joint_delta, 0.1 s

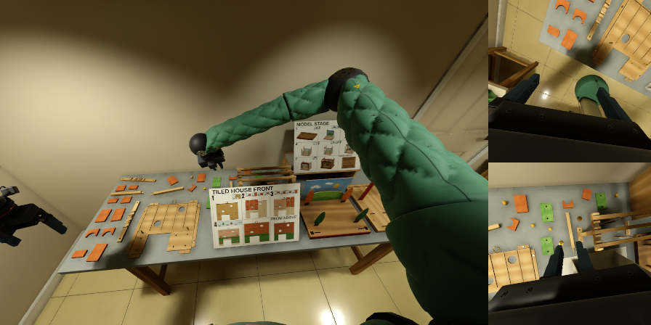R joints 100 14 -116 103 -109 78 87, 753 72 260, 37 -21 -91, 7 -97 25, 25. L joints 102 106 -109 128 -98 85 -144, 441 621 293, 0 -1 -100, 23 -97 1, 110. Torso joints 842. Base. Camera 144 1 806, 76 -7 -65, -9 -100 1

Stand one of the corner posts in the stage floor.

R469498476468462472511500 L501500502501498504502500 T498 B500500500
